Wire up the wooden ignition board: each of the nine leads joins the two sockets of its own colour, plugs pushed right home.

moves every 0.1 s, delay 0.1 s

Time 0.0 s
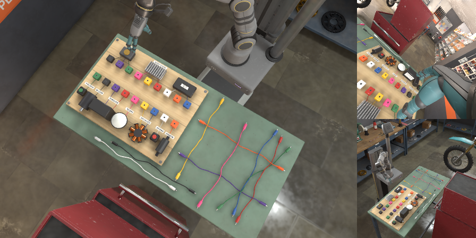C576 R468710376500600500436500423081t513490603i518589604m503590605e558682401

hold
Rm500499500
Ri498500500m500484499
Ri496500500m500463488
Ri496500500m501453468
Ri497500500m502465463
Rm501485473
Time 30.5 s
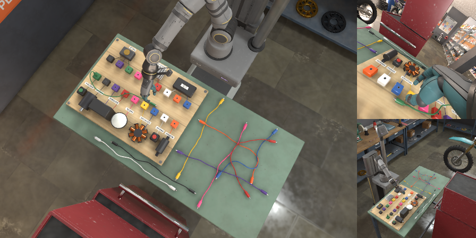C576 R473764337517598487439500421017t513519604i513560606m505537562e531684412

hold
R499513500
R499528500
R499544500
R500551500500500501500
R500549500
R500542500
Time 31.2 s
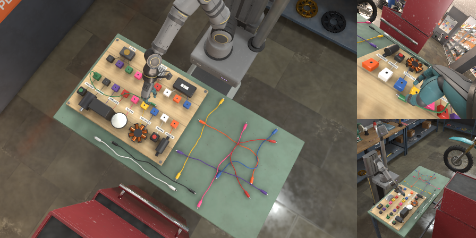C576 R472774337517598487439500421017t513519604i513560606m505537562e524687414

R500530500
R500520500
R500512500
R500507500
R500504500
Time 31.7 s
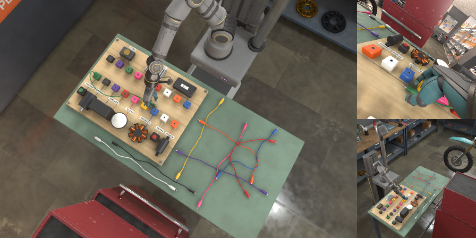C576 R472787338517598487439500421017t513519604i513560606m505537562e516692414

hold
hold
hold
hold
R500503500
R500505500t500503500i500497500
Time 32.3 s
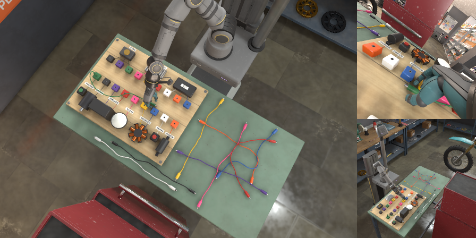C576 R472788338517598487439500421017t513519604i513560606m505537562e515693414

R500505500t500505500i500494500
hold
R499503499t500505500i500494500
Rt499505500i500494500
Rt499506500i500494500
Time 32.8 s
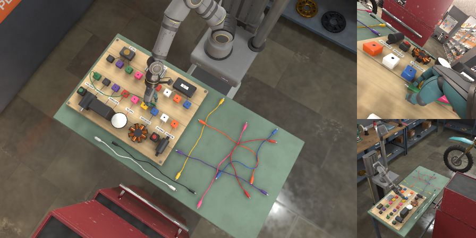C576 R473789338517598487439500421011t513521605i513553606m505536562e515693414

R499503499t499507500i500494500
Rt500509499i501493500
Rt499510499i501493499
Rt499511499
Rt500509498i501494498
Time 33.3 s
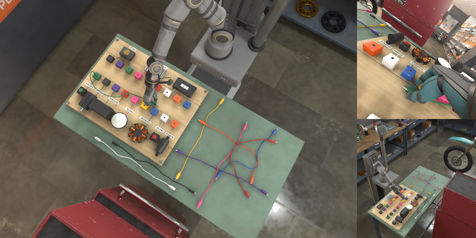C576 R472788338517598487439500421005t513524606i514546606m505536562e515693413

Rt501517495i503486495m500500498
Rt502523491i504479490m500500497
Rt502524490i503478489
Rt502525491i502477489m500500497
Rt503525491
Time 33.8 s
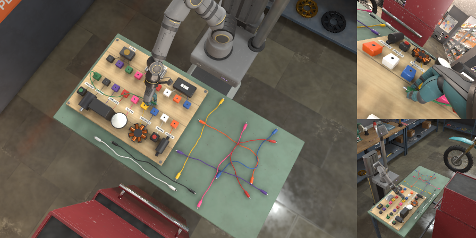C576 R472788338517598487439500421002t513525605i514544606m505537559e515693413

Rm500500497
hold
hold
R500499499m500500498
R500495499
R499489499
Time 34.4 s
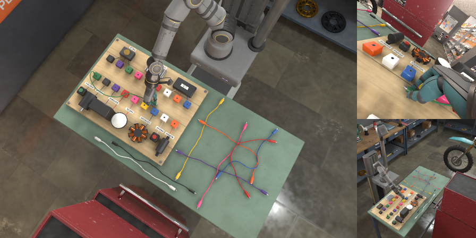C576 R472788338517598487439500421002t513526605i514545606m505537555e515693414

R499482500t503522492i504480491m500501498
R499476501500499500500t502515496i502486495
R500473503500498500500t502513496i502488496
R500478513500496500500
R500487522500495500500
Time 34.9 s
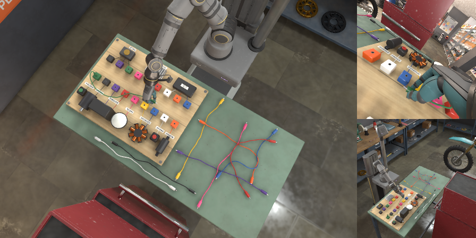C576 R472781338517598487440500420003t513525605i514545606m505538553e519690414

R500503522500495500500t502514496
R499516516500495499500
R500523508
R499523503
R500520501
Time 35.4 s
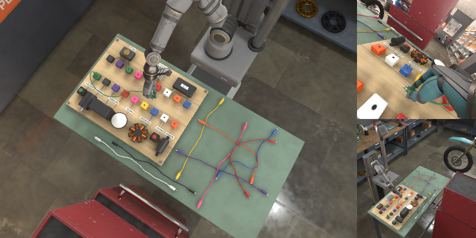C576 R472783345518598488445500416004t513525605i514545606m505538553e518691421

R500516500t501511497i501491497
Rt500504499i500497499
Rt500499500i500501500
Rt500499500i500502500
Rt500499500
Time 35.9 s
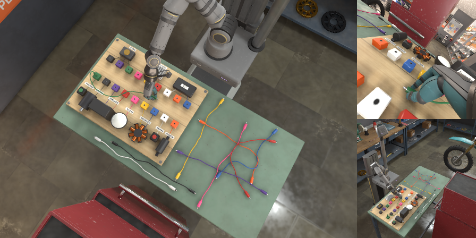C576 R472788345518598488445500416006t513523606i514545606m505538553e515694421

Rt500499499i499504500
Rt500496499i498510500m500500501
Rt500493499i498520499m500499505
Rt500495500i499515499m500499504
Rt500500499i500506499m500499506
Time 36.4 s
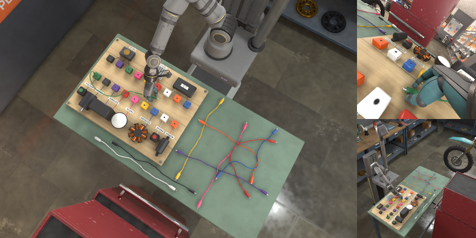C576 R473788345518598488445500416017t513517605i512557606m505537556e515694421

Rt500501500i501500500
R498499500497498495500t500502500m500500504e494506505
R497498501494497489500
R495498503491495484500
R495499503490495482500m500500501
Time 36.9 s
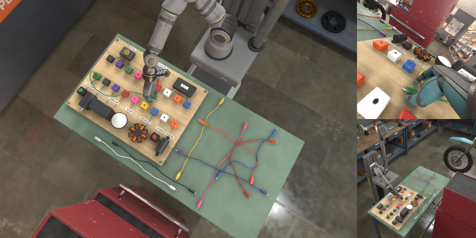C576 R472788345524596485447501415017t513518605i513560606m505536561e513696422

R495501503490494481500
R496502503491494481500
R496502503491494481500
R496502503491495481500
R496502502490495481500
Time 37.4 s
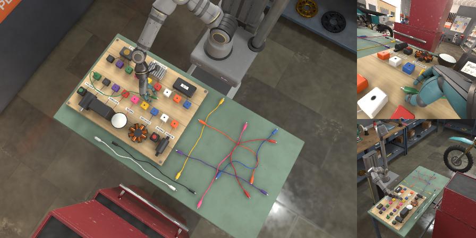C576 R471788346549584476454501411017t513518605i513560606m505536562e505707429

R496502502491495482500
R497501501493496487500
R498501501
hold
hold
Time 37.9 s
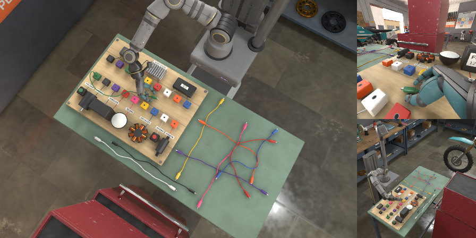C576 R471788347565571471459500409017t513518605i513560606m505536562e499717430

hold
R500501498500495500500
R501502497500490500500
R501504496500485500500
R501504496501484501500
R501503498501488501500
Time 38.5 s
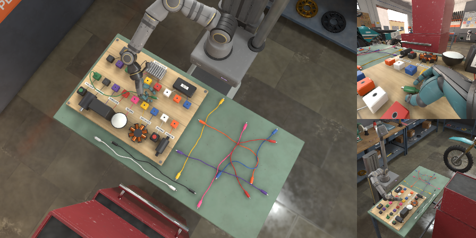C576 R471789346567570476467500406017t513518605i513560606m505536562e497720428

Rt499501500
R500502500500497500500i499500500
Rt498503500i499497500
Rt498505500i499495500
Rt499506500i500494500
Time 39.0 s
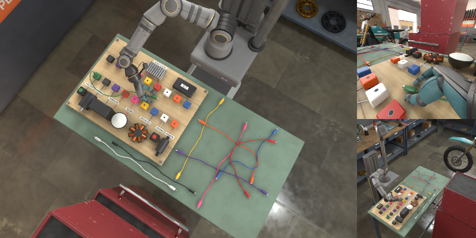C576 R471789346569571484477500403016t514519605i513560606m505536562e495722425

Rt499506500i500493500
Rt499505499i500492499
Rt499506499i500492499
Ri500492499
Ri500493500
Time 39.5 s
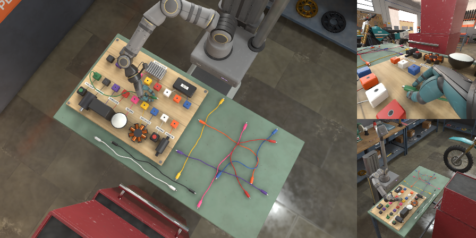C576 R471789346569571484477499403006t514526604i513553606m505536562e495722425

Rt499503500i500493499
Rt500503499i501494498
Rt501511496i502487494m500500498
Rt501518492i503481491m500500497
Rt501519492
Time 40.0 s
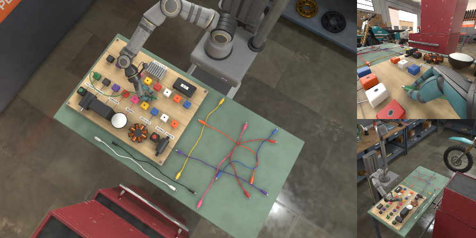C576 R471789346569571484477499403002t514528604i514549605m505536562e495722425

R501501499i501482492m500500497
Rt501518493m500500497
Rt502517493i497482491
Ri503482492m500500497
hold
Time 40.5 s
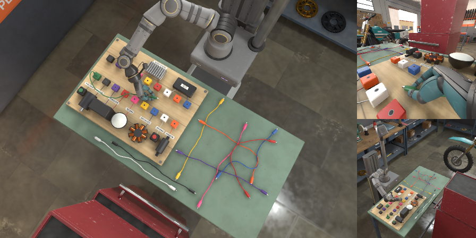C576 R471789346569571484477500403000t514529604i513548605m505536557e495722425

hold
R500497500t502518493m500501498e502495499
R500492500e503492498
R500482499
R500473499501500502500t502513496i502488496m500501499
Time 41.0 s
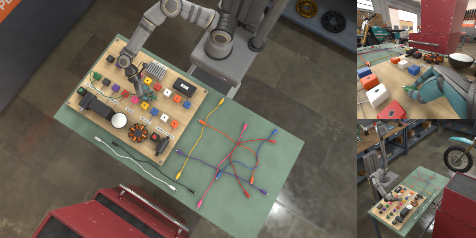C576 R471788346569571484477500403001t514529604i513548605m505537554e495721424

R500467500502500509500t501508498i501493498
R500465501503501516500
R499466503504501521500
R498467505505501523500
R495469509505501524500t502509497i502491497
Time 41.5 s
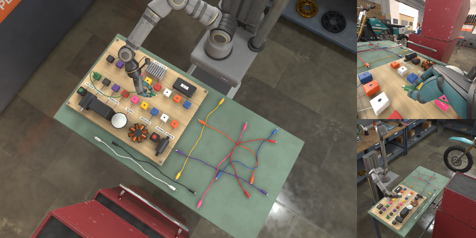C576 R471776346556581486476500403002t513529604i513549605m505538553e501710426

R492472512506501525500
R489478516506502525500
R486483519506502525500t501509497e533470500
R484488521506501524500t501508497
R483491523506501524500
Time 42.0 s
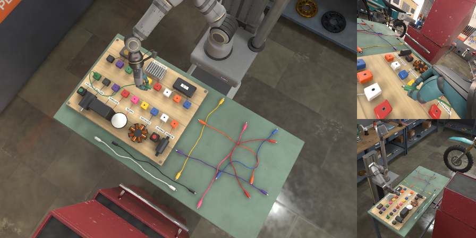C576 R466767352526596493474500403002t514529604i514549606m505538553e514696427

R483494523506501524500i500492497
R482496524506501525500
R482497524507501525500
R482498524507501525500
R482499523507502524500
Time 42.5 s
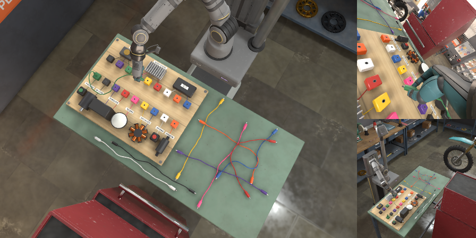C576 R458765362492600502473500404002t514529604i513549605m505538553e525689427

R482500523507502524500
R482501523507502524500
R481502523507501525500
R481503524507501525500
R481505523507501525500
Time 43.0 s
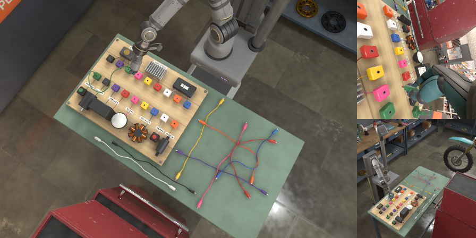C576 R450765372461591512471500404002t514529604i513549605m505538553e533685427

R482508523507501524500
R483512521506501523500
R486519517505501519500
R490524512504501514500
R494523507
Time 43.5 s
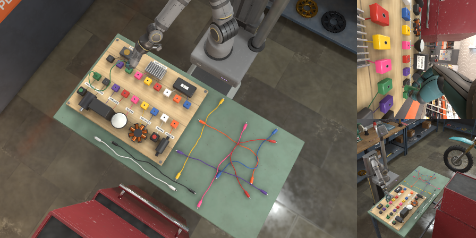C576 R443769381435574520470500405002t514529604i513549605m505538553e534685429

R498518503e486507504
R499511501
R500507500
hold
R500502499
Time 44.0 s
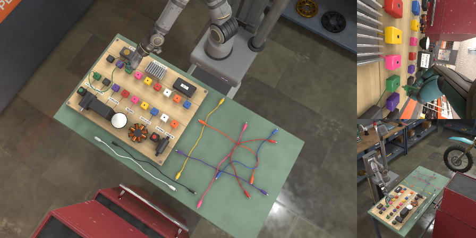C576 R442774382432570522469500405002t514529604i513549605m505538553e529688431

hold
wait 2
R499503499498500498500
R498505499496500497500
R498507499496500497500
R499507500
